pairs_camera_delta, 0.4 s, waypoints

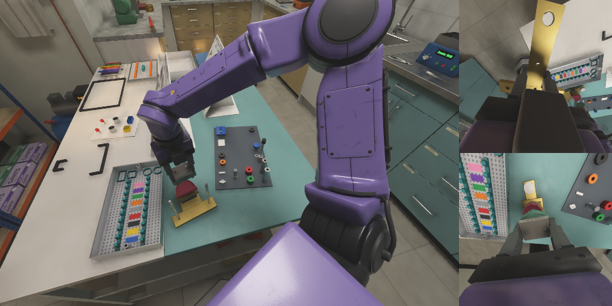R -145 51 542, 1 66 75, 85 -39 34, 53. L -547 129 265, 0 66 75, 33 -71 62, 34. Base. Head -40 49. Camera 600, 0 -66 -75

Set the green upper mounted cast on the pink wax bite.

R: position x=-5 y=+3 z=-5 rotation rx=+0.1 ry=+0.3 rz=+0.8 grip=-8 | L: position x=+1 y=-1 z=-1 grip=-8 | base forward=+0 left=+0 turn_left=+0.0 | head pan=+0.1 tilt=+0.0
